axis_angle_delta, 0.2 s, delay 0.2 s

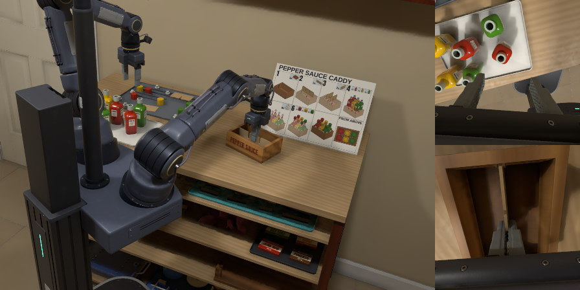R 661 -59 52, 0 0 -100, 100 6 0, 3. L 347 332 242, 0 0 -100, 1 -100 0, 66. Base. Camera -635 -1073 962, 63 59 -50, 71 -70 7

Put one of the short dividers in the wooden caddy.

right position: 0.0 0.0 -0.1; gripper: 2.0
left position: 0.0 0.0 0.0
base: 0.0 0.0 0.0
